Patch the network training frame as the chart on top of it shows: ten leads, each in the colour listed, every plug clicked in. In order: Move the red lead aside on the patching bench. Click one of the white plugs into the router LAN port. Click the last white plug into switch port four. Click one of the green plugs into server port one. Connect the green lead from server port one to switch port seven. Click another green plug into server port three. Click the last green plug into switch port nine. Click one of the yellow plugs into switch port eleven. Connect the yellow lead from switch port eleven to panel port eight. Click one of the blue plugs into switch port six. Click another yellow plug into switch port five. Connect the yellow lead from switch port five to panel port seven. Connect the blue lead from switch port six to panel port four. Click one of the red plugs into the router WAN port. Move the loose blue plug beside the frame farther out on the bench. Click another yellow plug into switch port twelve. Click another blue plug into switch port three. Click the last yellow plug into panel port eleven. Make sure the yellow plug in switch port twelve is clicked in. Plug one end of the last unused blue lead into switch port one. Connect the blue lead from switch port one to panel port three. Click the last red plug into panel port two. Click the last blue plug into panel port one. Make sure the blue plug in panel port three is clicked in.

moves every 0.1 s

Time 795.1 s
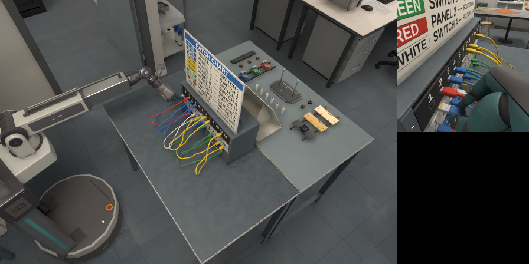C553 R471795534547582533555502417000t520542621i521564623m507532570r492529564l483531556e407758528

Rt500511495i497486496
Rt503511496i493485496
Rt503512495i499486497
R500501500i501487497
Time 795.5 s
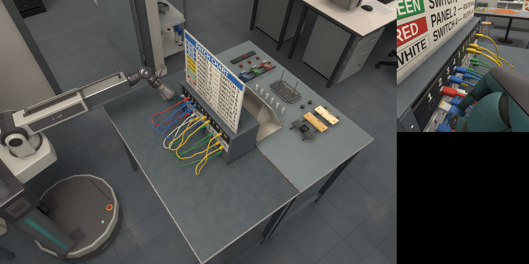C553 R471795534547582533555502417000t521540622i516563622m507532570r492528564l483531556e407758528

hold
hold
hold
hold
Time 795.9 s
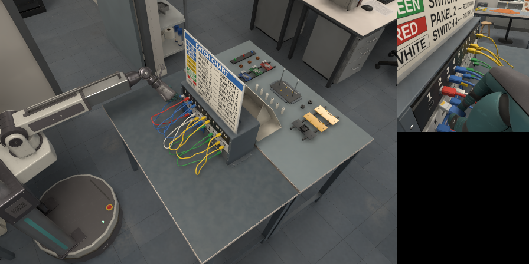C553 R471795534547582533555502417000t521540622i516563622m507532570r492528564l483531556e407758528

hold
R503501501500496501500t498512495i501490498
R505501501500492501500t498511496i501491498
R505500500501491502500t498510496i501492498
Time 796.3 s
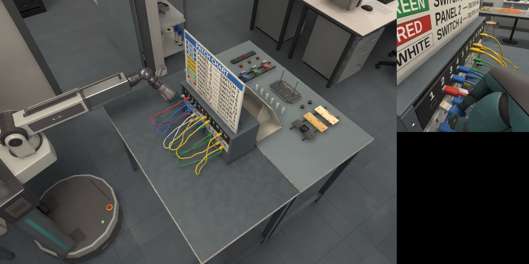C553 R471795535545582536560502420000t520540622i516564622m507532570r492528564l483531556e408758526

R504500500501491502500
R503500501500494501500t498510496i500493498
R501500501500498500500t498509497
hold
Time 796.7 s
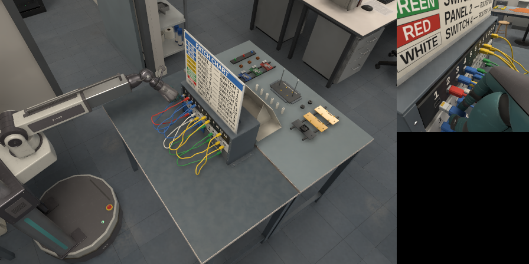C553 R472795535540583540567504426000t519540622i515564622m507532570r492528564l483531556e409757523

Ri501493499
hold
hold
R502500501
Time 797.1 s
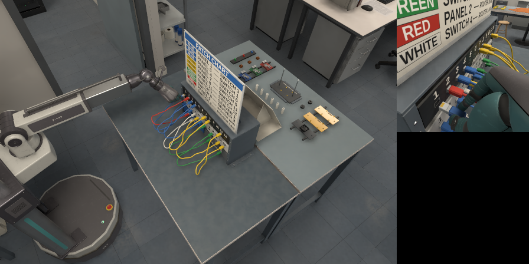C553 R472795535540582540567504425000t519540622i515564622m507532570r492528564l483531556e409757523

R504500503
R504499503
R503499502
R502500501
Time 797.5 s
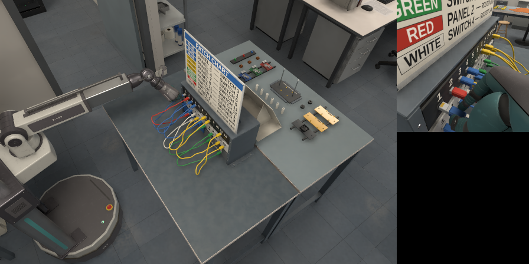C553 R474795536540582540567504425000t519540622i515564622m507532570r492528564l483531556e410757524

R501501501
R501502501
R502502500
R502500500
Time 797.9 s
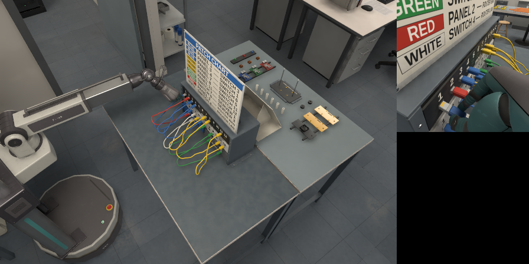C553 R474795536540582540567504425000t519540622i515564622m507532570r492528564l483531556e411758524

R501498500
R501498501
R500499502
R500500502
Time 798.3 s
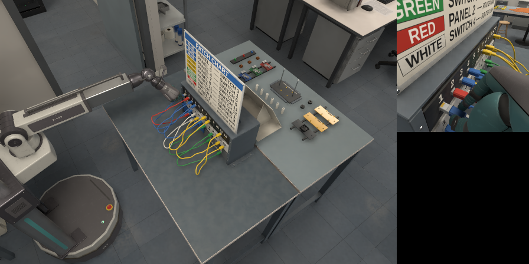C553 R474795536540582540567504425000t519540622i515564622m507532570r492528564l483531556e411757524

R501501501
R502502501
R502501500
R502500501
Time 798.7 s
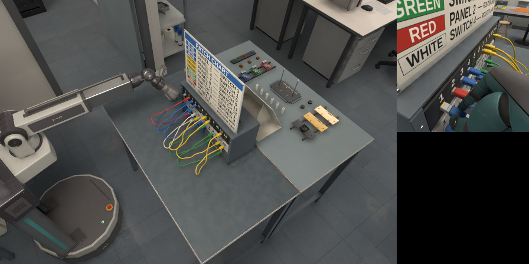C553 R475795536540582540567504425000t518540622i515564622m507532570r492528564l483531556e411757524

Rt500509496i500494499m500500501l500500501
Rt501510496i501493499
R501500501t501512495i501490498
Rt501513494i501488497l501500501
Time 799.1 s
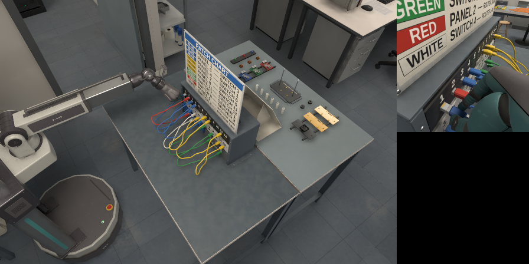C553 R475795536540582540567504425000t518540622i515564622m507532570r492528564l483531556e411757524

R501500501t502515494i502486497
Rt502516493i503484496
Rt502518492i503481495m500500499
hold
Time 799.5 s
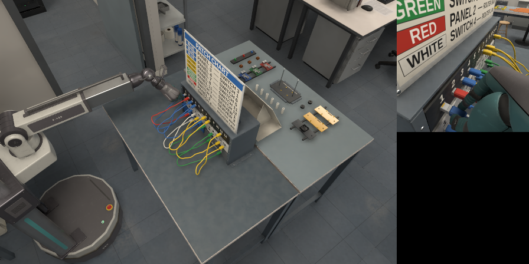C553 R475795536540582540567504425000t518541622i516564623m507532570r492528564l483531556e411757524

hold
R501499501i503482495
R502497502
hold
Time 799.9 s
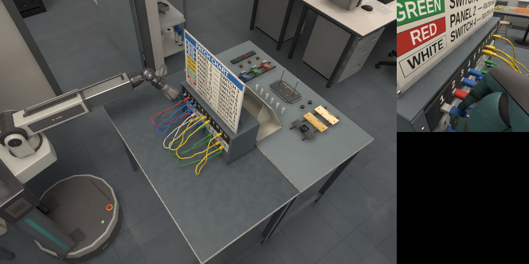C553 R475794537540582540566504425000t518541622i515564622m507533570r492528564l483531556e412757524

R503499502
R503500503
hold
hold
